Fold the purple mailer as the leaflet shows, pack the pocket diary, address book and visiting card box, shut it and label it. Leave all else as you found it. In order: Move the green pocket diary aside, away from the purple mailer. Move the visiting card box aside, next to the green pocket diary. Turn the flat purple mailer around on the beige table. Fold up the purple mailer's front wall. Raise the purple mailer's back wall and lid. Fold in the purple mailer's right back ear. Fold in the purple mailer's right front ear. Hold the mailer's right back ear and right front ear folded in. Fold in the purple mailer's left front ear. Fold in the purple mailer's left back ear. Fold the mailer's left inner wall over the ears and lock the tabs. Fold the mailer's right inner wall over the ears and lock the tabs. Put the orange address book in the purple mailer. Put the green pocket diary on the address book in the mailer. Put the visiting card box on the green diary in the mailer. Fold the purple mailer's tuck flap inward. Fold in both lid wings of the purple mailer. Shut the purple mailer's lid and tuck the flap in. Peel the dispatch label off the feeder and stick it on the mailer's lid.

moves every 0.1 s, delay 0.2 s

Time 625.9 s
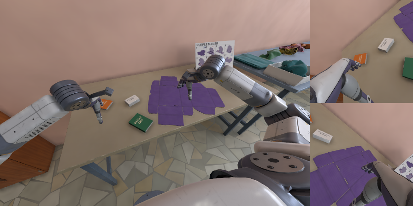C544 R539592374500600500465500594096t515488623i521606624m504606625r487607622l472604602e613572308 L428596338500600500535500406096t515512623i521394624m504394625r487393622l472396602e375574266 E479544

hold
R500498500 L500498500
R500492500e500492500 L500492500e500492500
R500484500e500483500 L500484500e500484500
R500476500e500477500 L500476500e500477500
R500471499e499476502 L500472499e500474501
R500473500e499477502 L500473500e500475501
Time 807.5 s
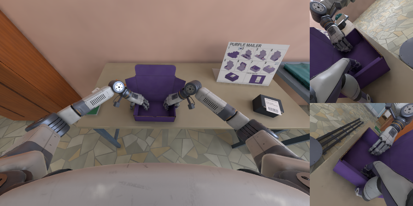C554 R525649351510599506401510503030t515529624i521574625m504574625r488572621l472565610e598602291 L468650352498600501400498503092t515506624i521400625m504399625r487399621l472401605e392596295 E500554

Rt500504500 Lm501509502
Rt500504499i500497500m500498500l500505500
Rt502517494i500490498m500494498r500498500
Rt503529487i500483496m500490497r501496499
Rt504532484i500480495m500488496r501494499
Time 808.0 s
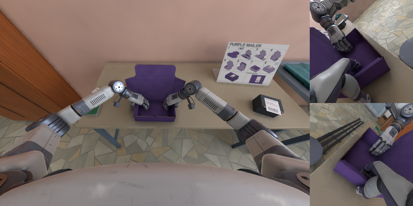C554 R525649351510599506401510503027t515532624i521574625m504574626r487573621l472568610e598602291 L468650352498600501400498503092t515506624i521400625m504399625r487399621l472401605e392596295 E500554

Rl500498499
Rm501490497r500495499 Lm501509502
Rt504528487m501492498r500496499
Rt503525488i499486496r500496499l500499500 Lm501506502
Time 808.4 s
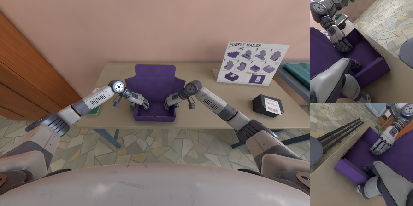C554 R526649351510599505401510503014t515539622i521568624m504568624r488568621l472569609e598602290 L468650352498600501400498503091t515506624i521400625m504401625r487399621l472401605e392596295 E500554

Rt503522489i499487496m500494498r500498500
Rt502521490i499486496m500494499l500499500 Lm500501502
R497498501500500502500r500499500l500499500 Lm500500502
R498498501500500506500t503522489r500498500l500499500 Lm500499502
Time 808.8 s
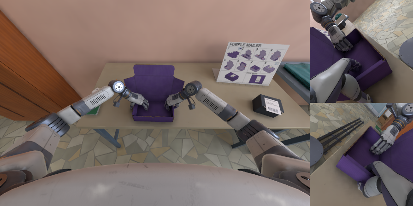C554 R526650351511599505401511503005t516545620i521564624m504565623r488565620l472568609e598602290 L468650352498600501400498503089t515506624i521400625m505405625r487399621l472401605e392596295 E500554

R499499501500500508500t503523488i500486495m500493497l500499500 Lm500498502
R499499502500499509500t503524488i500485495l500499500 Lm500497502
R499499501500499508500m500492497r500497500l501499500 Lm499497502
R499498501500500507500 Lm499496501
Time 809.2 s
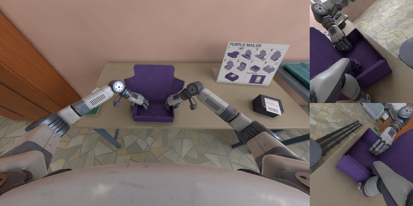C554 R526650351504600505400504503004t515545621i521563624m504564624r488565621l472566609e599603288 L468649352498600501400498504089t515506624i521400625m505404626r487399621l472401605e392596295 E500554

R499498501500500506500l500499500 Lm499495501
R499499501501500506500t503522488r500496499 Lm499495501
R499498501501500505500 Lm499494501
R499498501500500504500 Lm499494501
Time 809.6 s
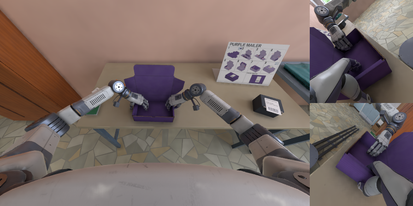C554 R527650351495600505400495503004t515545621i521563625m504564624r488564621l473565609e600604285 L468650352498600501400498504090t515506624i521400625m504403625r487399621l472401605e392596294 E500554

R498498502500500503500 Lm499493501
R498498501500500503500t503522489m500491496r501495498l501499500
Lm499492501
hold
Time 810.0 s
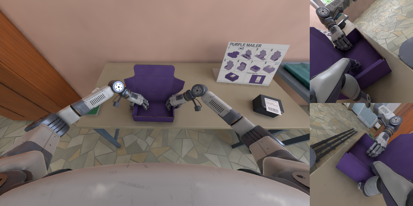C554 R527650351491599505400491503004t515545621i521563624m504564624r487564621l472565609e601605284 L468650352498600501400498504090t515506624i521400625m504403625r487399621l472401605e392596294 E500554

Lm498491501
R499499502
Lm498490501
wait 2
R498499502503500499500t502519491i499489496m501493496r500496499l499499500 Lm498490500
R497499502507501498500t501512495i499492497m501494497r500497499e506497497 Lm498489500
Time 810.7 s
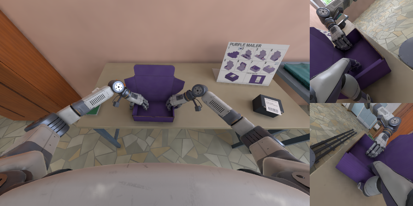C554 R527650351490599505401490502004t515544622i521563624m503563624r488564621l473565609e601605284 L467650352498600501400498504091t515506624i521400625m504402625r487399621l472401605e392596294 E500554

R496499502510501498500t500508497i499495498m501495498r500498499
R496499502511501498500t500507498i500496499m500497499
R496500503512501498500t500506498i500498500m500498499r500499500 Lm499488500
R496501503512501497500i501500500m500500499r500501500
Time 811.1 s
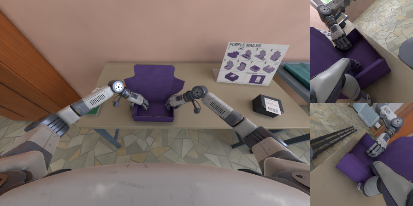C554 R526649351493598516400493502005t516541623i520562624m504562623r488563620l472564609e603604283 L467650352498600501400498504091t515506624i521400625m504401625r487399621l472401605e392596295 E500554

R496501503512501498500t499506498i500501500r500501501
R496501502512500498500i500502500m500501500 Lm499488500
R497501503512500499500t500509497m500502502 Lm499487499
R497501503512500499500
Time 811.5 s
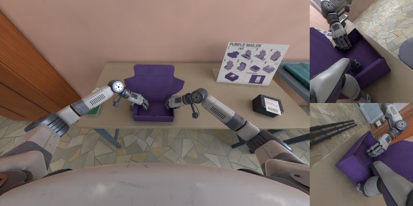C554 R525649352497595532400496502008t517539624i521562624m504562623r488563621l472564609e605605279 L467650352498600501400498503091t515506624i521400625m503401625r487399621l472401605e392596295 E500554

R497501503513500499500t499509497 Lm500487499
R497501502513500499500t499508497 Lm500489500
R498500502513500500500 Lm501494501
R498499502512500500500 Lm501498501
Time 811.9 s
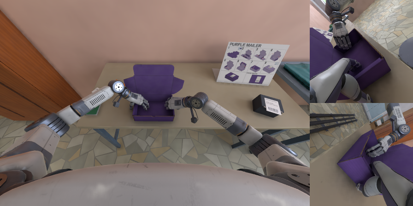C554 R525649353499588547400497502010t517539624i521563624m504564625r488563621l472564609e606606275 L467650352498600501400498503096t515506624i521400625m503392624r487399621l472401605e392596294 E500554

R498499502512500500500 Lm501502502
R498499502512500500500i500499500 Li500499500m501505502
R498499502512500500500 Lm501507502
R498499502511500500500 Lm501509503
